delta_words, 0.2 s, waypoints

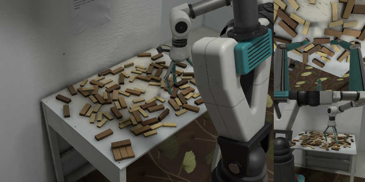R 185 832 1180, 6 100 -3, 75 -3 67, 145, tips 0 -49 200, 43 25 199, -119 69 177. Base. Camera 881, 1 59 81, 100 -1 0

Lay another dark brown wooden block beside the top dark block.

R right 5 away 7 ccw 1 close 1t500499499i499500500m501499501 B500500500
